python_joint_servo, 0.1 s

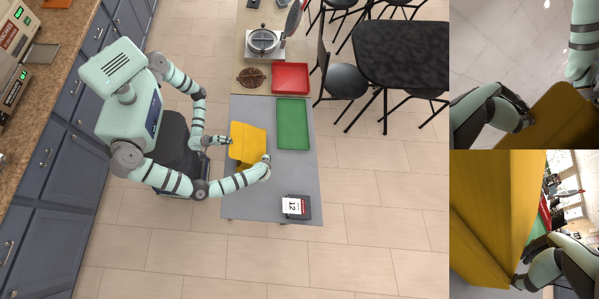R joints 60 24 -43 51 97 -60 -58, 636 -79 84, 34 0 -94, 9 100 4, 27, tips 12 19 104, 18 59 105, 4 59 105. L joints 38 16 -82 98 -45 -114 131, 429 -17 195, 98 2 -20, -20 0 -98, 0, tips 13 -34 104, 18 -43 105, 5 -44 106. Torso joints 266. Base. Camera 469 -450 1171, -6 37 -93, 100 9 -3
right.servo_j([1.051, 0.416, -0.745, 0.883, 1.695, -1.045, -1.021])
right.gripper.move(0.027)
right.move_thumb(0.012, 0.019, 0.104)
right.move_index(0.018, 0.059, 0.105)
right.move_middle(0.004, 0.059, 0.105)
left.servo_j([0.671, 0.282, -1.427, 1.714, -0.784, -1.986, 2.295])
left.gripper.move(0.000)
left.move_thumb(0.013, -0.034, 0.104)
left.move_index(0.018, -0.043, 0.105)
left.move_middle(0.005, -0.044, 0.106)
torso.move(0.266)
base.move(0.000, 0.000, 0.000)

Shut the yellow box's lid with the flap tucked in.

right.servo_j([1.053, 0.415, -0.744, 0.880, 1.697, -1.047, -1.022])
right.gripper.move(0.024)
right.move_thumb(0.013, 0.023, 0.104)
right.move_index(0.017, 0.057, 0.105)
left.servo_j([0.647, 0.216, -1.448, 1.416, -0.981, -2.052, 2.550])
left.gripper.move(0.001)
left.move_thumb(0.017, -0.059, 0.091)
left.move_index(0.016, -0.026, 0.096)
left.move_middle(0.004, -0.032, 0.099)
